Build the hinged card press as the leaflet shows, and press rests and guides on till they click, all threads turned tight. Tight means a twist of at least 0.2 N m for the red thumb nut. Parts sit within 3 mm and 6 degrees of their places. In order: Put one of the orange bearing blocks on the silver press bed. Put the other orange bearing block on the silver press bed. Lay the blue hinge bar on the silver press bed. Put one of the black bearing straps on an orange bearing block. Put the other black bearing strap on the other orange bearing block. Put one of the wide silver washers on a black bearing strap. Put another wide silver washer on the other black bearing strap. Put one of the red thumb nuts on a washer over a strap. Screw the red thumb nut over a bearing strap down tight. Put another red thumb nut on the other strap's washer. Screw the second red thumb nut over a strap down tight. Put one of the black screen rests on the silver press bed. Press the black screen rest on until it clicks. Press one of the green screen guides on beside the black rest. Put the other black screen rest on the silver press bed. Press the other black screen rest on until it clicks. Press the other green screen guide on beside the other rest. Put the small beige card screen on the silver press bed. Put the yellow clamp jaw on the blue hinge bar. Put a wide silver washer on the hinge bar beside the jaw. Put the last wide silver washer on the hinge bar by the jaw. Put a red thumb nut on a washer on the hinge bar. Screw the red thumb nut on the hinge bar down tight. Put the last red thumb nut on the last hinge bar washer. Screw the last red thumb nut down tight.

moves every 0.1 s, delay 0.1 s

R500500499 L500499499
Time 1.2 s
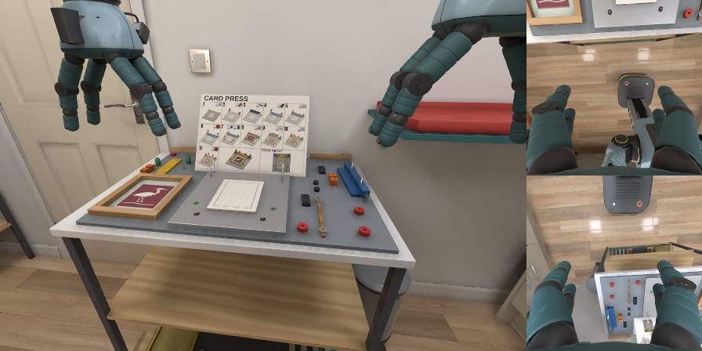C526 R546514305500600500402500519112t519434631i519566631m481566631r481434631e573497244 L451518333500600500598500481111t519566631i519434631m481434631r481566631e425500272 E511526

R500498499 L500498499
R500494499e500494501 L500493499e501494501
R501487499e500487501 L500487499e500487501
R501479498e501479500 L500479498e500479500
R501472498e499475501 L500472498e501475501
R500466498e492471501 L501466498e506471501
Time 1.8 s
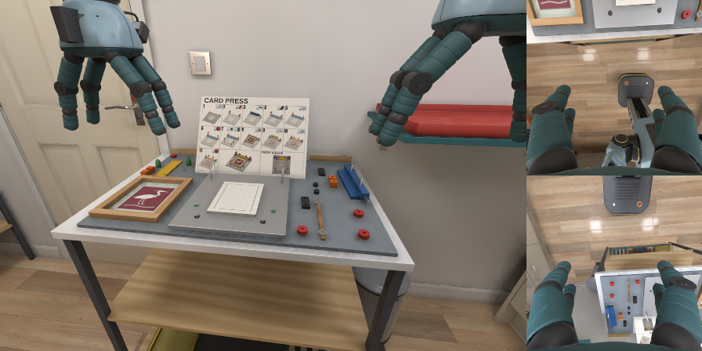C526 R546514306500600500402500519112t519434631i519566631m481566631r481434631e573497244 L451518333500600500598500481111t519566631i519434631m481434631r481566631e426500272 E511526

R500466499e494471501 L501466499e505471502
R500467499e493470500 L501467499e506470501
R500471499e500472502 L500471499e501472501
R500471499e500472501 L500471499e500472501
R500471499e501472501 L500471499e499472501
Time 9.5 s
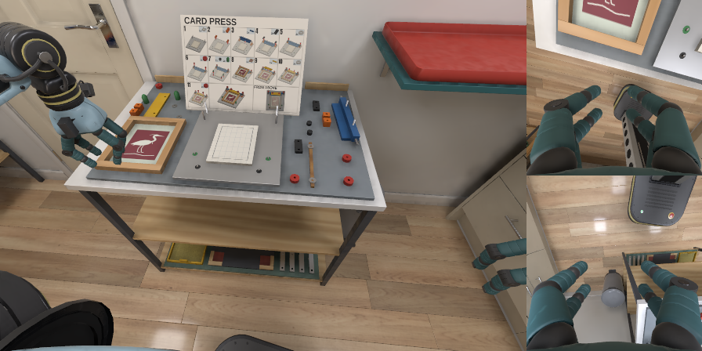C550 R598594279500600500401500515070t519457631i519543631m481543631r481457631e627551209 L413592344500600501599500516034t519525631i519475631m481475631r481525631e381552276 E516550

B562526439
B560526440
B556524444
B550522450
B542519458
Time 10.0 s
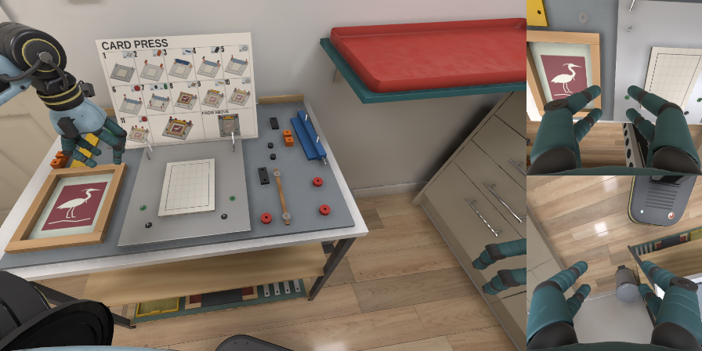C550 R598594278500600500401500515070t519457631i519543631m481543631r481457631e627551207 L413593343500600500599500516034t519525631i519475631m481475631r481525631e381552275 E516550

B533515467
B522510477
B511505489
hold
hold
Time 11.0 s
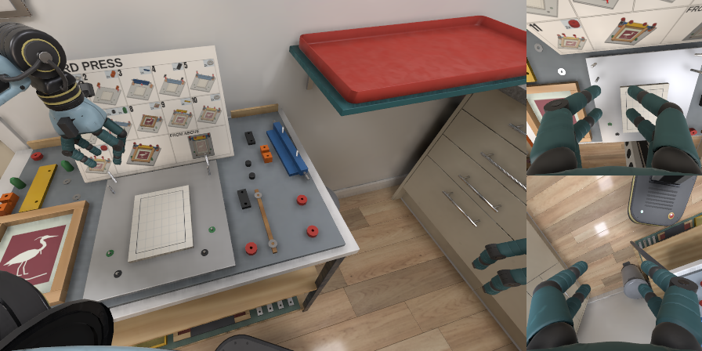C550 R598594278500600500401500515070t519457631i519543631m481543631r481457631e626551208 L413592343500600500599500516034t519525631i519475631m481475631r481525631e380552275 E516550

hold
E513500
E539500
E572500
E597500
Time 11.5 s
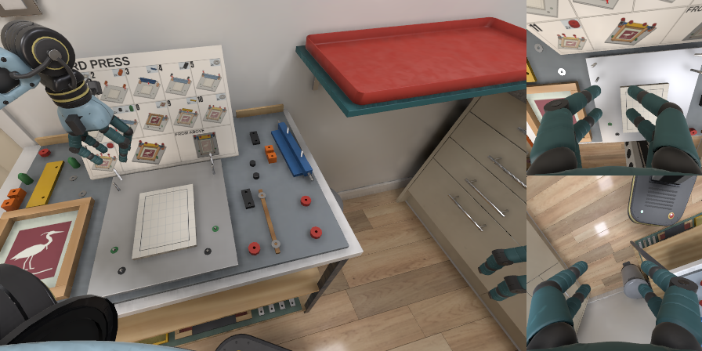C550 R600594274500600500402500519070t519457631i519543631m481543631r481457631e625551202 L419592347500600500599500511034t519525631i519475631m481475631r481525631e383552281 E518550

E603500
E587500
E556500
hold
hold
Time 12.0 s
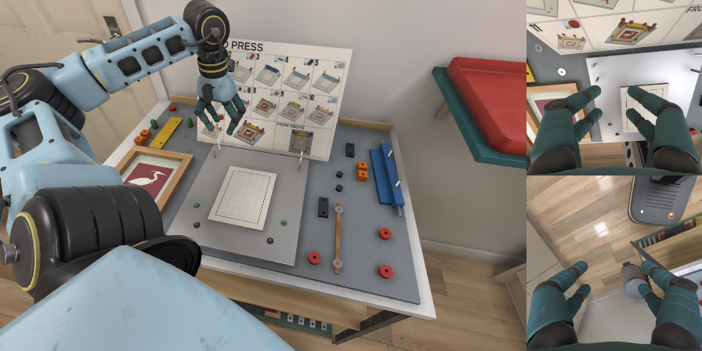C550 R608594225500600500421500561070t519457631i519543631m481543631r481457631e599551150 L478592372500600500594500466034t519525631i519475631m481475631r481525631e417552328 E545550

hold
hold
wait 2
L490501503
L478503508500499500500
L462505515e486515488
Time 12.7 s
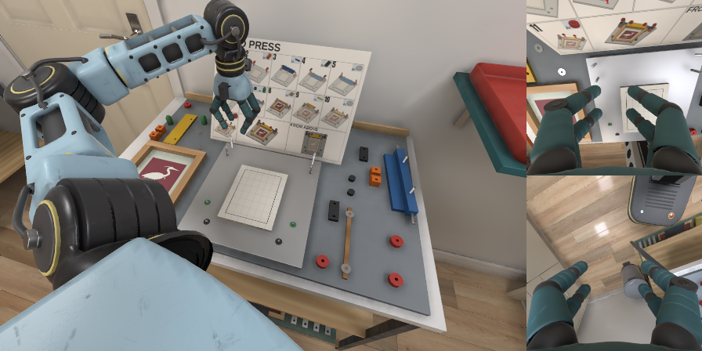C550 R608594221500600500423500564070t519457631i519543631m481543631r481457631e596551146 L483592373500600500593500462034t519525631i519475631m481475631r481525631e420552331 E547550

L449507521500498500500e484515485
L440509525500498500500e484517483
L436510528500497501500
L434511529
L433511529501497501500
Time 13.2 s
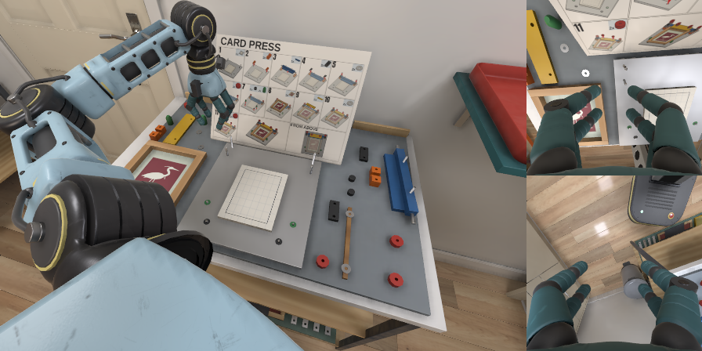C550 R608594221500600500423500564070t519457631i519543631m481543631r481457631e596551146 L465595381501600500594499465034t519525631i519475631m481475631r481525631e415559326 E547550

L433511528
L433510528501497501500
L433510528e500501500
L434511529500498501500e504498504
L435513529501498501500
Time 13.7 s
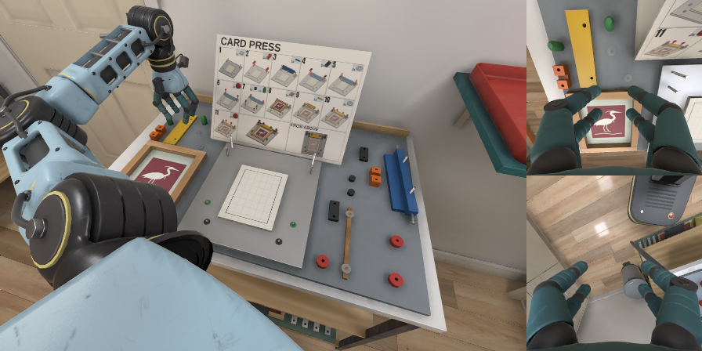C550 R608594221500600500423500564070t519457631i519543631m481543631r481457631e596551146 L439600393501600500595499468034t519525631i519475631m481475631r481525631e412561323 E547550

L437516527501498501500
L446520523501498501500
L458523517
L473522511501499502500
L486519506
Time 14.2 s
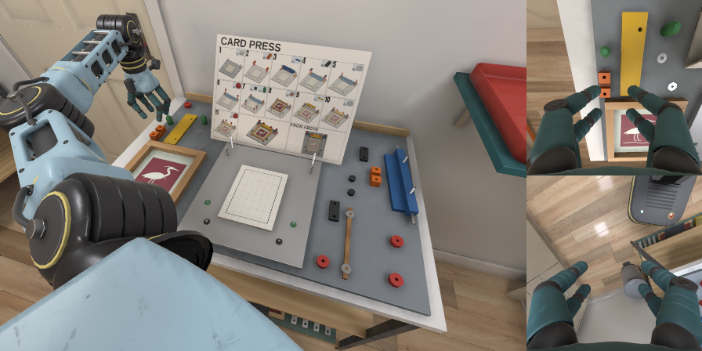C550 R608594221500600500423500564070t519457631i519543631m481543631r481457631e596551146 L415608403502600499596498470034t519525631i519475631m481475631r481525631e417556328 E547550

L494513502
L498508500
L499505499
L500504499
hold
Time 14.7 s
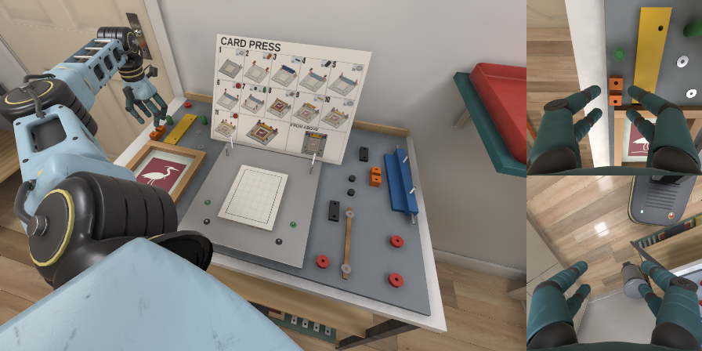C550 R608594221500600500423500564070t519457631i519543631m481543631r481457631e596551146 L413613404500600500596500471034t519525631i519475631m481475631r481525631e417556328 E547550

hold
hold
hold
L500506497
L501513495501501500500
L501520495
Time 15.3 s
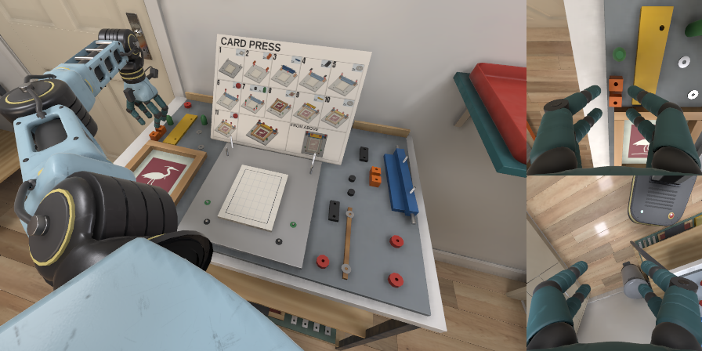C550 R608594221500600500423500564070t519457631i519543631m481543631r481457631e596551146 L413614404500600500596500471034t519525631i519475631m481475631r481525631e417556328 E547550

L501523496
L500521497
L500517498
L500510499
hold
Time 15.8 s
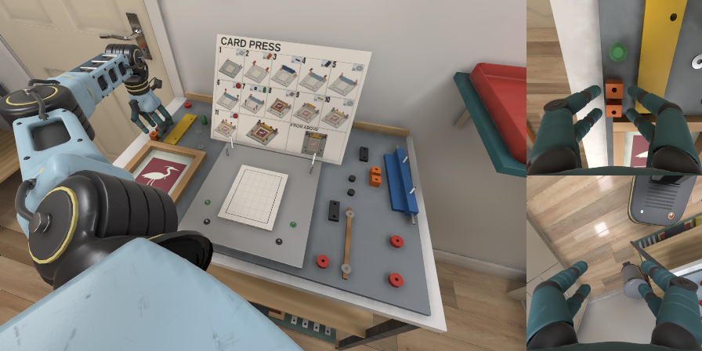C550 R608594221500600500423500564070t519457631i519543631m481543631r481457631e596551146 L413623403500600500595500470034t519525631i519475631m481475631r481525631e416557327 E547550

hold
hold
hold
Lt500495500i500505500m500510500r500495500
hold
Lt500495500i500505500m500505500r500495500
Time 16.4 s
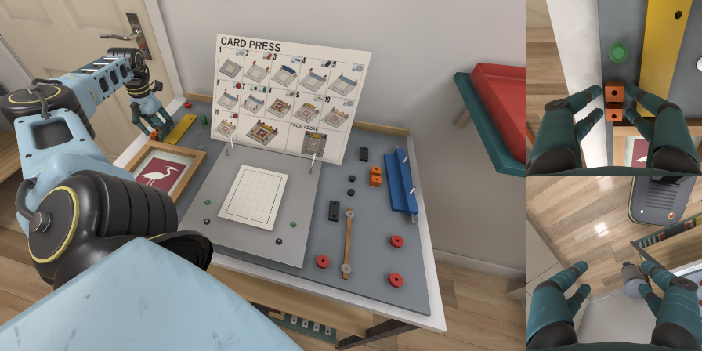C550 R608594221500600500423500564070t519457631i519543631m481543631r481457631e596551146 L413624403500600500595500470030t519523631i519476631m481479631r481524631e416557327 E547550

Lt500495500i500505500m500504500r500495500
Lt500495500i500505500r500495500
Lt500499500i500501500m500502500r500498500
Lt500486494i500523490m500524489r500477490
Lt500473485i500540474m500540473r500460474
L499497499t500471484i500542471m500542470r500458471
L499492499t500474486i500539474m500540473r500460474
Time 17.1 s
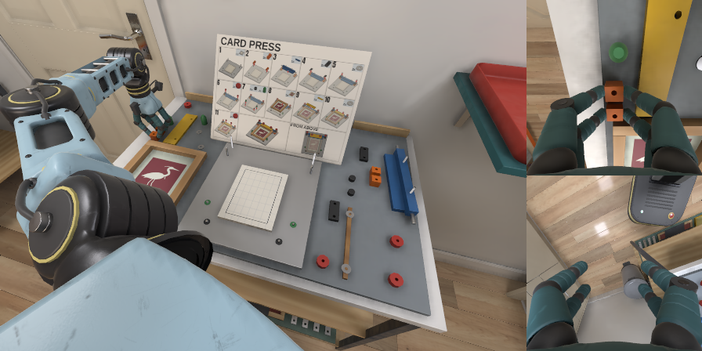C550 R608594221500600500423500564070t519457631i519543631m481543631r481457631e596551146 L413624403500600500595500470017t519516630i519483631m481484631r481518631e416557327 E547550

L504485497t500475486r500461475
L512477494m500539473
L526472489
L540471484t500474486i500540473m500540471r500460473
L552474480t500473485i500541471m500542469r500459471
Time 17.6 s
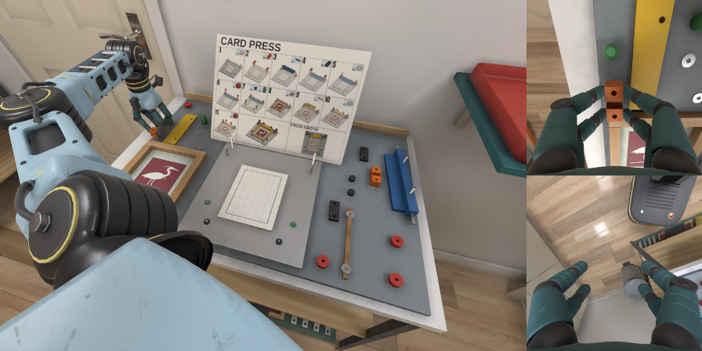C550 R608594221500600500423500564070t519457631i519543631m481543631r481457631e596551146 L416618402500600501595500470017t519516630i519483630m481484631r481517631e415558325 E547550

L560477477500499500500
L564480475
L566482474
L566484474
L566485474e507497508
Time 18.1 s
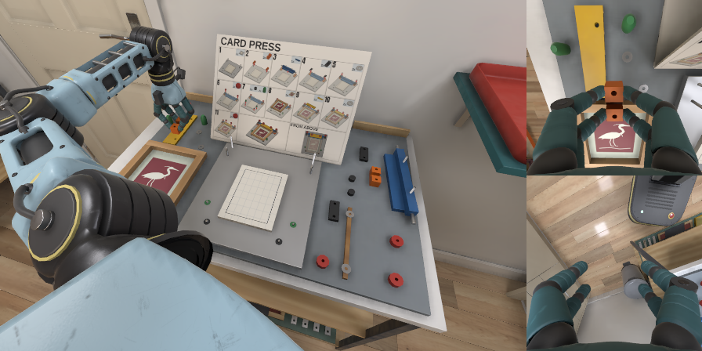C550 R608594221500600500423500564070t519457631i519543631m481543631r481457631e596551146 L441608393499600501596501471017t519516630i519483630m481484631r481517630e412559323 E547550

L566485474499499499500
L566485474
L562488476
L554493479
L540499483
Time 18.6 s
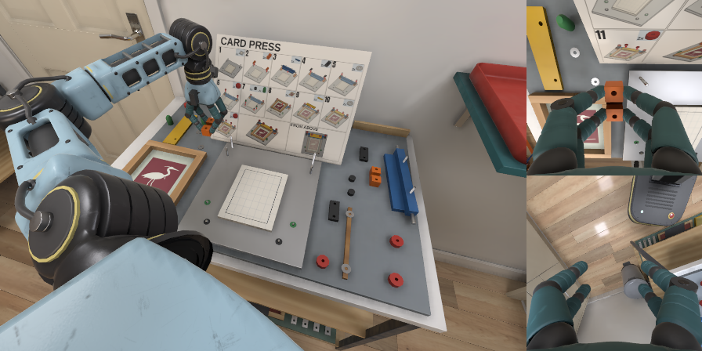C550 R608594221500600500423500564070t519457631i519543631m481543631r481457631e596551146 L464603385499600501596501472017t519516630i519483630m481484631r481517630e415556326 E547550

L525506489
L512509494
L504508497
L501506499
L500504499
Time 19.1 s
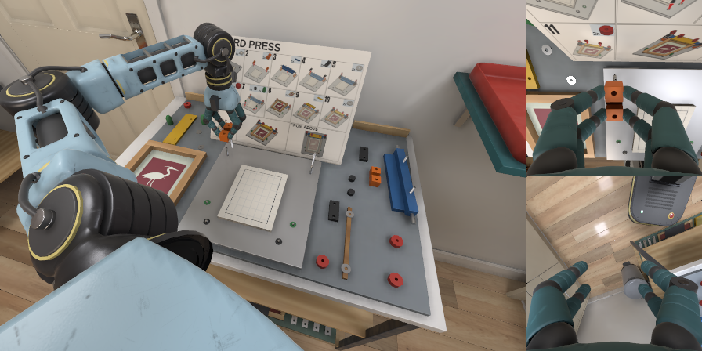C550 R608594221500600500423500564070t519457631i519543631m481543631r481457631e596551146 L475605381500600501596501472017t519516630i519483630m481484631r481517630e418554329 E547550

L500503499
hold
hold
hold
hold
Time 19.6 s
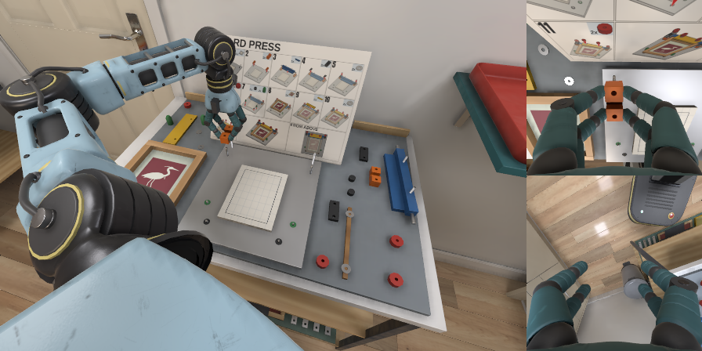C550 R608594221500600500423500564070t519457631i519543631m481543631r481457631e596551146 L475606381500600500596500472017t519516630i519483630m481484631r481517630e418554329 E547550

Li500542470m500542468r500458471
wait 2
L500500500500501500500
L500502500500502501500
L500504500500503502500
L500505500500503502500
L500506500
L500506500
L500507499
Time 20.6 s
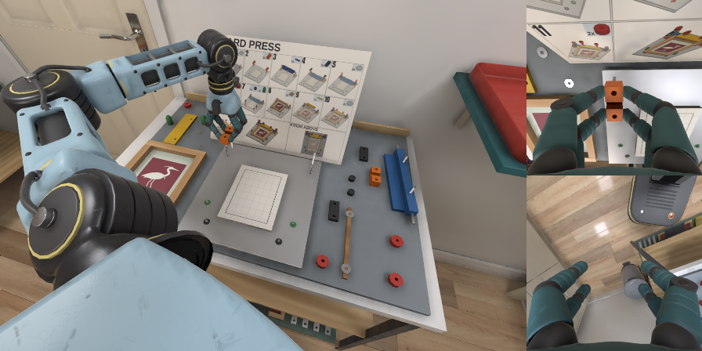C550 R608594221500600500423500564070t519457631i519543631m481543631r481457631e596551146 L475608381498600500595502469017t519516630i519483630m481484631r481517630e419554330 E547550

L499507499
L499508499
L499510500i500542469m500543467r500458470
L499513500t500472485i500543469m500544466r500457469
L499500501t500470482i500544467m500544465r500456466
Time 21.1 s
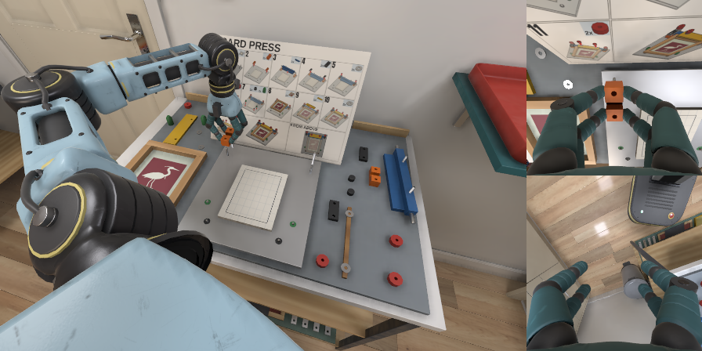C550 R608594221500600500423500564070t519457631i519543631m481543631r481457631e596551147 L475609382498600501595502468016t519516629i519483630m481484631r481517630e419554331 E547550

L499500501
hold
hold
hold
L499501499
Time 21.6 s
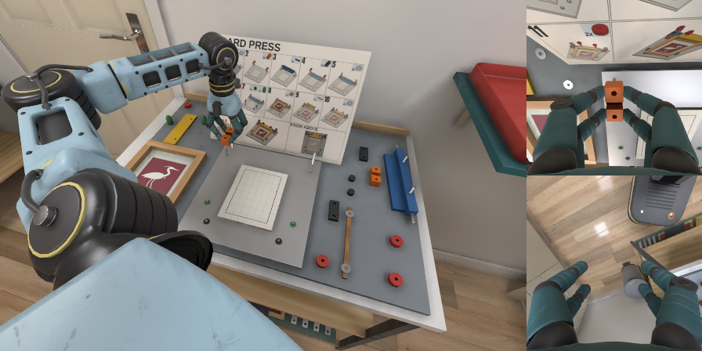C550 R608594221500600500423500564070t519457631i519543631m481543631r481457631e596551147 L475609382498600501595502468016t519516629i519483630m481484631r481517630e419553331 E547550

L499500499t500469481i500545465m500545463r500455465
L499498499
L499496499
L499495499
hold
L500496499
L500497499
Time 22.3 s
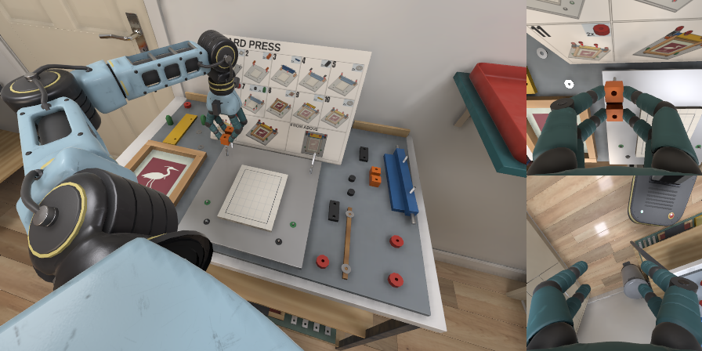C550 R608594221500600500423500564070t519457631i519543631m481543631r481457631e596551146 L475608381498600500595502468016t519516629i519483630m481484631r481517630e419553330 E547550

hold
hold
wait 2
L499502499500500501500
L499504499499500501500
L499507500
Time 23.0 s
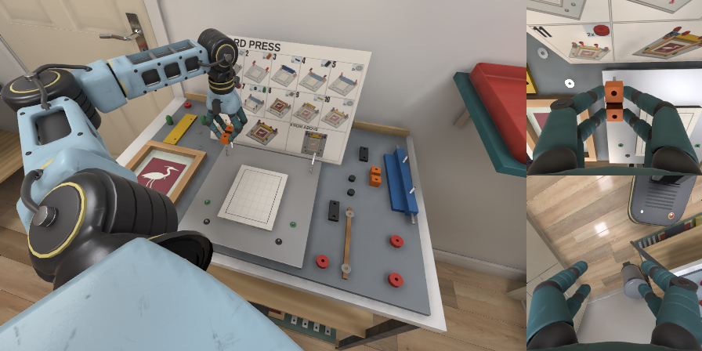C550 R608594221500600500423500564070t519457631i519543631m481543631r481457631e596551146 L475608381498600500595502468016t519516629i519483630m481484631r481517630e419553330 E547550

L499507500
L500507499
L499509499
L499511499
L499500501500500500500
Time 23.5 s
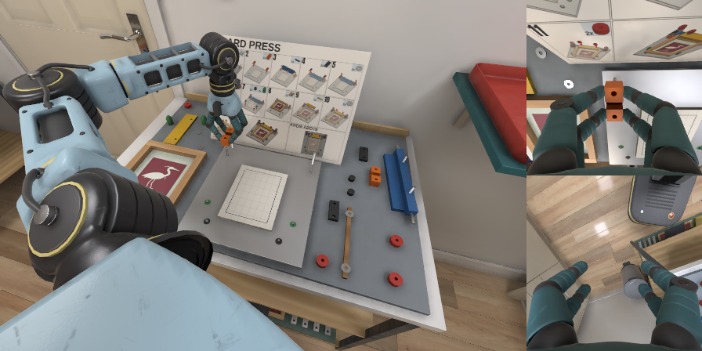C550 R608594221500600500423500564070t519457631i519543631m481543631r481457631e596551147 L475609382497600500595503468016t519516629i519483630m481484631r481517630e420553331 E547550

L499500501499500500500i500545464m500546462r500454464
hold
hold
L499501499
hold
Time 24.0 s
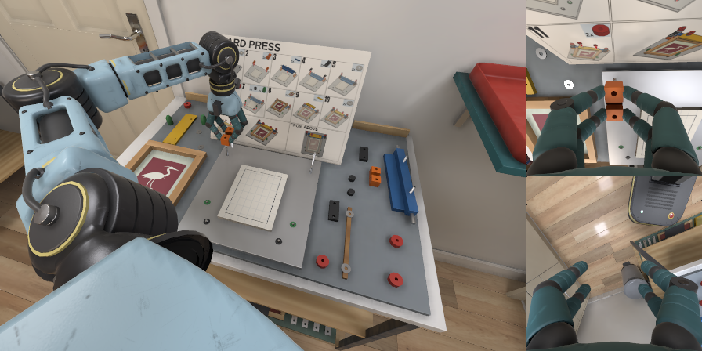C550 R608594221500600500423500564070t519457631i519543631m481543631r481457631e596551146 L475609382497600500595502468016t519516629i519483630m481484631r481517630e420553331 E547550

hold
L499499499
L499497499
L499496499
L499495499
hold
L500496499
L500497499
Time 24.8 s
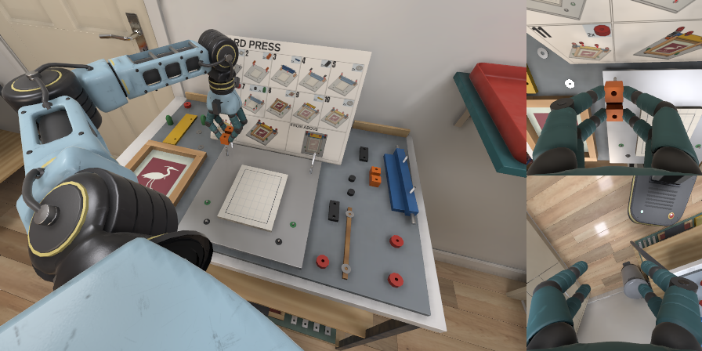C550 R608594221500600500423500564070t519457631i519543631m481543631r481457631e596551146 L475608382497600500595502468016t519516629i519483630m481484631r481517630e420553331 E547550

hold
hold
hold
L500501499
L500503499499501501500
L500505499
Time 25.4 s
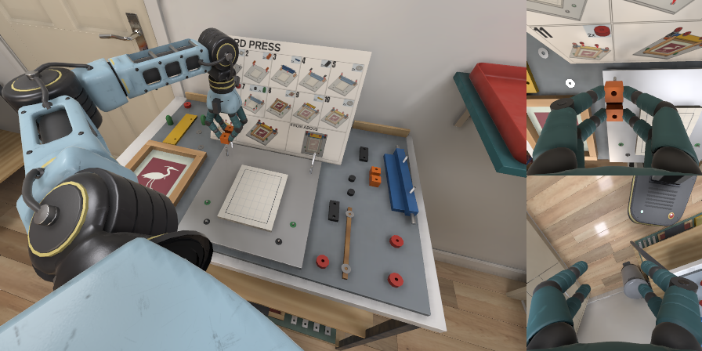C550 R608594221500600500423500564070t519457631i519543631m481543631r481457631e596551146 L475608382497600499595502468016t519516629i519483630m481484631r481517630e420553331 E547550

L500507499
L500507499
L499507498
L499509499
L499511499
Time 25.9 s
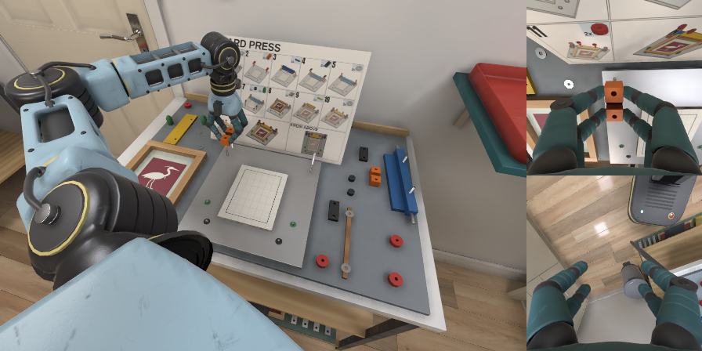C550 R608594221500600500423500564070t519457631i519543631m481543631r481457631e596551147 L475609382497600499595503468016t519516629i519483630m481484631r481517630e420553332 E547550

L499500500
hold
hold
hold
hold
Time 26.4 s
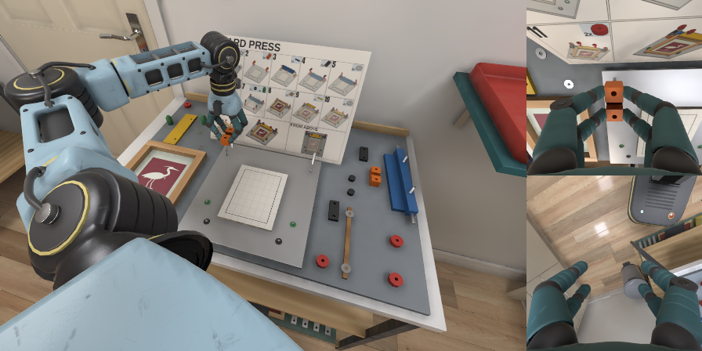C550 R608594221500600500423500564070t519457631i519543631m481543631r481457631e596551146 L475609382496600499595503468016t519516629i519483630m481484631r481517630e420553331 E547550

hold
L499498499t500468480i500546462m500547460r500453462
L499497499
L499495499
L500495499
L500495499
hold
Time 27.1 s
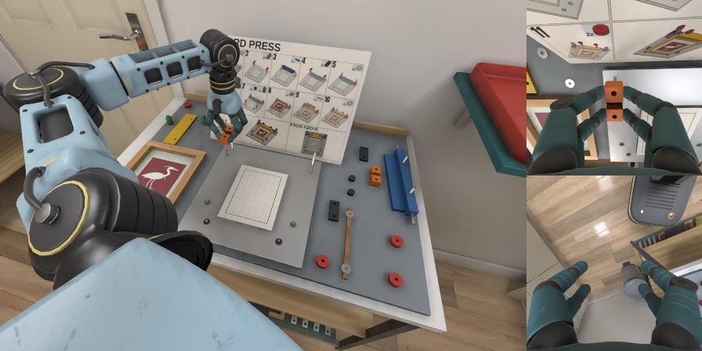C550 R608594221500600500423500564070t519457631i519543631m481543631r481457631e596551146 L475608381496600498595503468016t519516629i519483630m481484631r481517630e420553331 E547550

hold
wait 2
L500500499
L500502499500499500500
L500505499
L499507499
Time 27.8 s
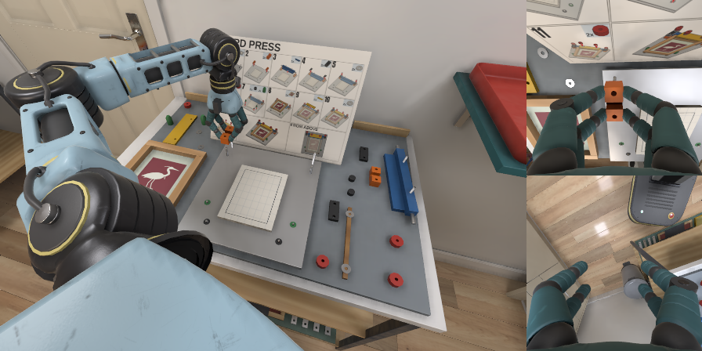C550 R608594221500600500423500564070t519457631i519543631m481543631r481457631e596551146 L475608382496600498595503468016t519516629i519483630m481484631r481517630e420553331 E547550

L499507499
L499507499
L499509499
L499511499
L499500501500500500500
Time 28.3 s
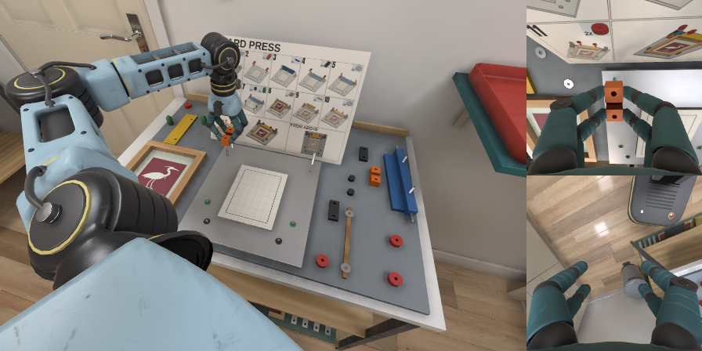C550 R608594221500600500423500564070t519457631i519543631m481543631r481457631e596551147 L475609382497600499595503468016t519516629i519483630m481484631r481517630e420553332 E547550

L499500500499500500500
hold
hold
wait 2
L499499499
L499497499
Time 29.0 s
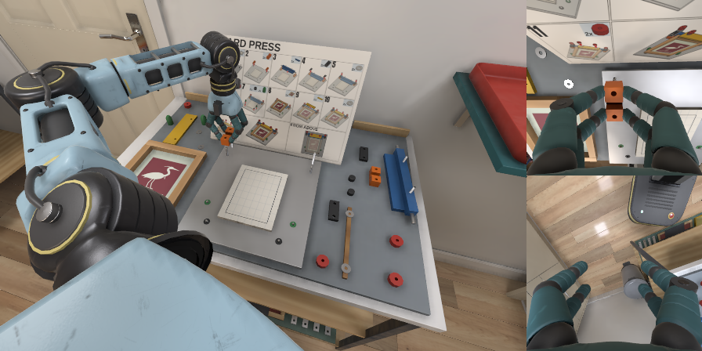C550 R608594221500600500423500564070t519457631i519543631m481543631r481457631e596551146 L475609382497600499595503468016t519516629i519483630m481484631r481517630e420553331 E547550

L499496499
L499495499
L500495499
L500496499
L500497499
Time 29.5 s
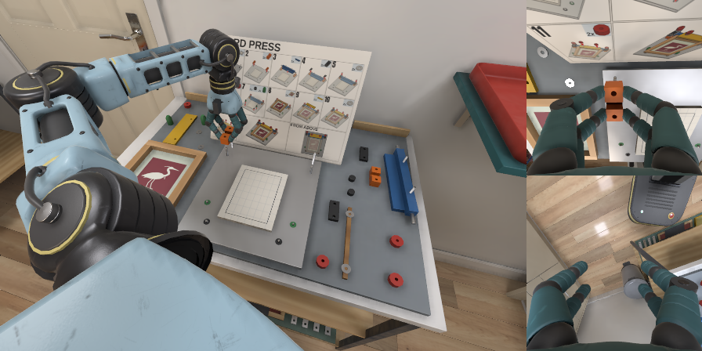C550 R608594221500600500423500564070t519457631i519543631m481543631r481457631e596551146 L475608381497600499595503468016t519516629i519483630m481484631r481517630e420553331 E547550

hold
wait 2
L500501499
L500503499
L499505499500501500500
L499506499
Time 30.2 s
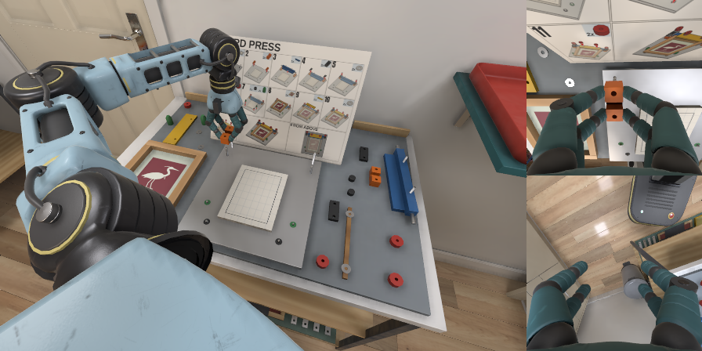C550 R608594221500600500423500564070t519457631i519543631m481543631r481457631e596551146 L475608381497600499595503468016t519516629i519483630m481484631r481517630e420553331 E547550

L499507499
L499507499
L500509499
L499511500499500500500
L499500501500500500500i500547461m500547459r500453461
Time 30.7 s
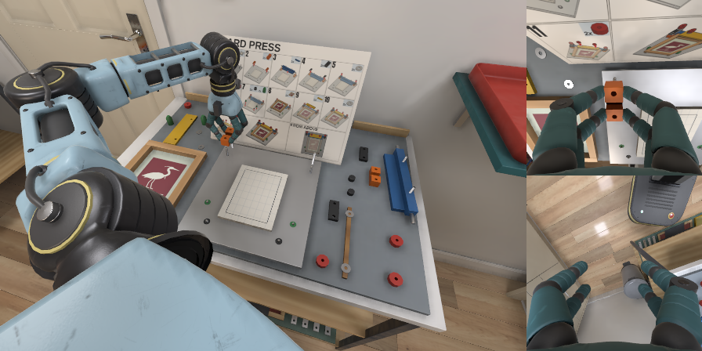C550 R608594221500600500423500564070t519457631i519543631m481543631r481457631e596551147 L475609382497600499595503468016t519516629i519483630m481484631r481517630e420553332 E547550

L499500500499500500500
hold
hold
hold
hold
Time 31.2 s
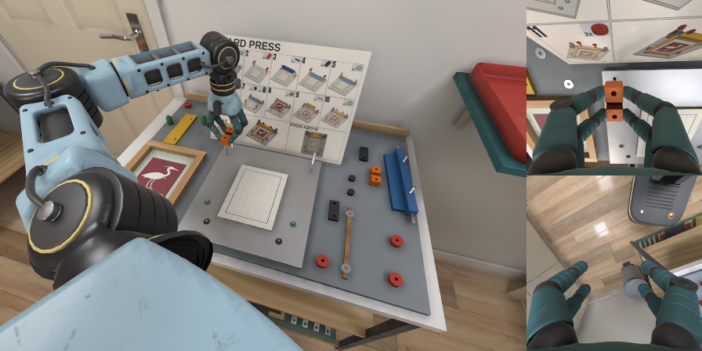C550 R608594221500600500423500564070t519457631i519543631m481543631r481457631e596551146 L475609382497600499595503468016t519516629i519483630m481484631r481517630e420553331 E547550

L499499499499500500500
L499497500
L500495500
L500495499
L500495499
hold
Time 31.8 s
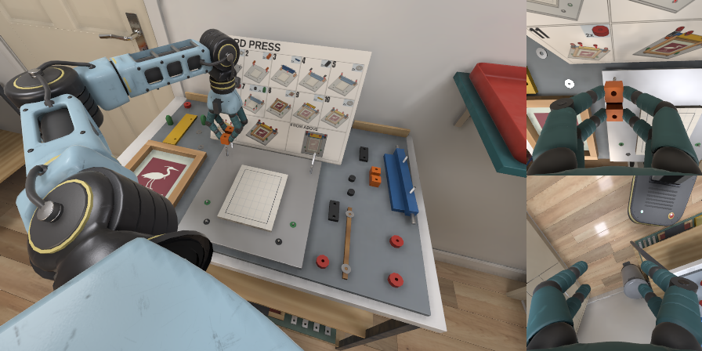C550 R608594221500600500423500564070t519457631i519543631m481543631r481457631e596551146 L475608382497600498595502468016t519516629i519483630m481484631r481517630e420553331 E547550

L499497499
hold
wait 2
L500500499
L500502499
L500505499
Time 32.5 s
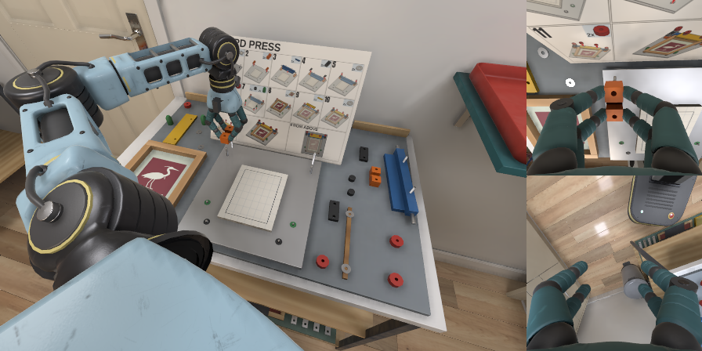C550 R608594221500600500423500564070t519457631i519543631m481543631r481457631e596551146 L475607382497600498595502468016t519516629i519483630m481484631r481517630e420552331 E547550

L499506499
L499507499
L499507499
L499508499
L499510499
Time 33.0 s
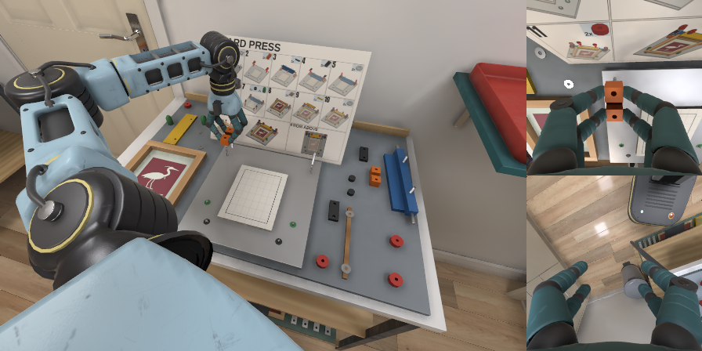C550 R608594221500600500423500564070t519457631i519543631m481543631r481457631e596551146 L475609382497600498595502468016t519516629i519483630m481484631r481517630e420553331 E547550

L499500500500500500500
hold
hold
hold
hold
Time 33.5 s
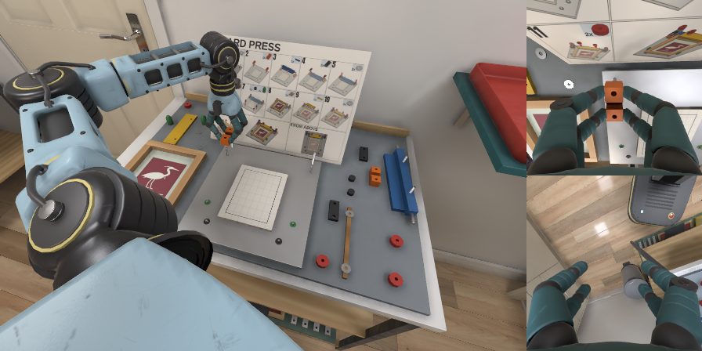C550 R608594221500600500423500564070t519457631i519543631m481543631r481457631e596551146 L475609382497600499595503468016t519516629i519483630m481484631r481517630e420553331 E547550

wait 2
L500499499
L500497499499500501500
L500495499
L499495499
L499495499
hold
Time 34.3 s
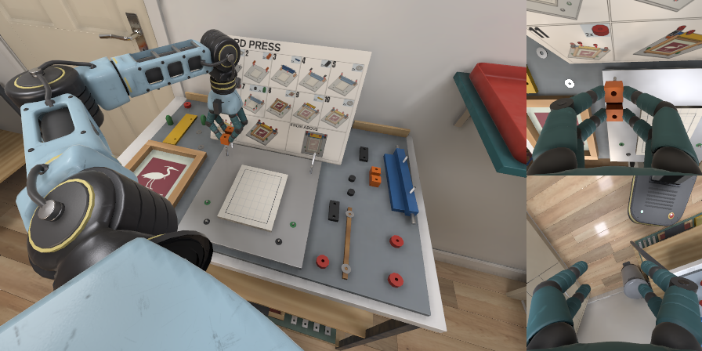C550 R608594221500600500423500564070t519457631i519543631m481543631r481457631e596551146 L475608381496600498595503468016t519516629i519483630m481484631r481517630e420552331 E547550

hold
L500498499
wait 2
L500500499
L499503498499499500500
L499505498
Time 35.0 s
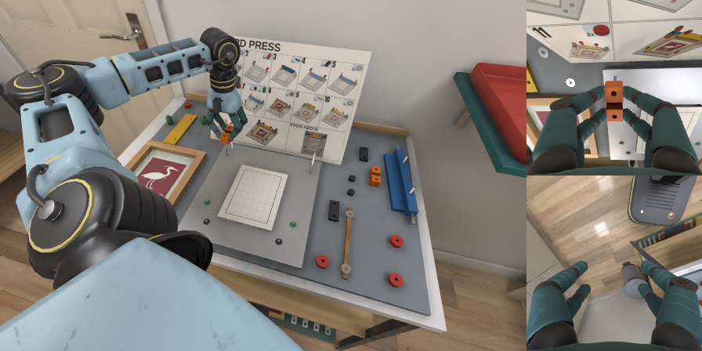C550 R608594221500600500423500564070t519457631i519543631m481543631r481457631e596551146 L475607382496600498595503468016t519516629i519483630m481484631r481517630e420552331 E547550

L499507498
L500507498
L500507498
L499508499
L499508499
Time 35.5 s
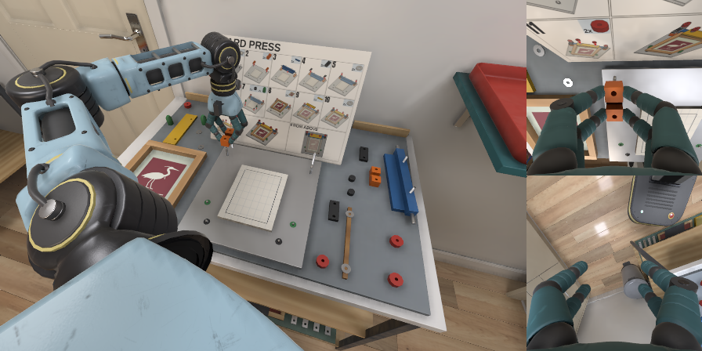C550 R608594221500600500423500564070t519457631i519543631m481543631r481457631e596551146 L475610381496600497595503469016t519516629i519483630m481484631r481517630e421552332 E547550

L499507499
L500507499
L500507499
L500507499
L499507499
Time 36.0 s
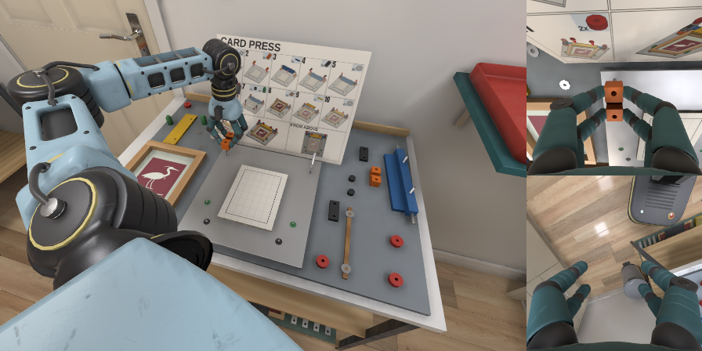C550 R608594221500600500423500564070t519457631i519543631m481543631r481457631e596551146 L475613381496600497595503469016t519516629i519483630m481484631r481517630e421553332 E547550

L499507499
L499507499
L500507499
L500507499
L500507499
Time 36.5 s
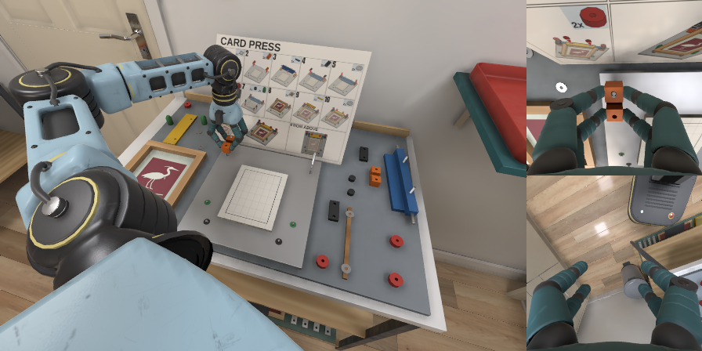C550 R608594221500600500423500564070t519457631i519543631m481543631r481457631e596551146 L475616381496600497595503469016t519516629i519483630m481484631r481517630e421553332 E547550

L499507499
L499508499
L499507500
L500507500
hold
